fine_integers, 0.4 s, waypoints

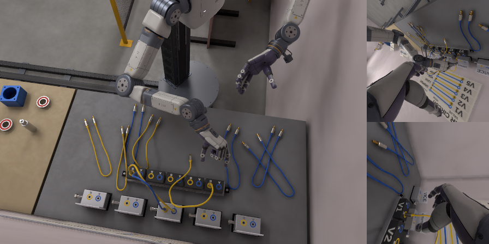R 582 -507 147, 44 -60 -67, 88 43 19, 52, tips 15 0 125, 15 92 125, 6 43 74, -10 41 66, -22 39 60. L 540 -250 330, 55 -84 2, 71 48 52, 96, tips 15 12 123, 21 -106 124, 4 -106 125, -13 -107 122, -28 -104 102. Base. Camera 680 -779 1184, -27 28 -92, 74 67 -1
58151,-50738,14704,13187,19228,-3469,5231,1543,16,12457,1523,9182,12480,649,4312,7394,-962,4053,6570,-2162,3902,5968,53976,-25011,33022,10872,11181,-3474,9600,1504,1205,12307,2111,-10570,12422,395,-10624,12529,-1256,-10687,12156,-2815,-10441,10220,0,0,0

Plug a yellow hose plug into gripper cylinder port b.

53465,-52239,15476,13015,21436,-1125,2391,1604,1977,10665,1647,7065,10774,651,4349,7343,-962,4052,6549,-2156,3863,6006,53969,-25032,33015,10873,11187,-3464,9600,1502,1197,12309,2111,-10565,12424,395,-10619,12530,-1256,-10691,12154,-2815,-10438,10222,-4,3,-1
